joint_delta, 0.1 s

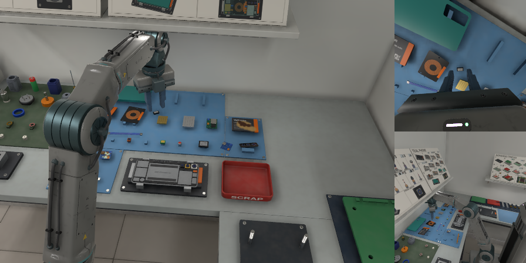R joints 14 24 -10 69 4 87 -45, 561 -194 34, -1 0 -100, 36 -93 0, 31. Torso joints 159. Base. Camera -253 -221 666, 73 -9 -67, -10 -99 3

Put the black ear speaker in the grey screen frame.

R499503499498502500509500 B500500500
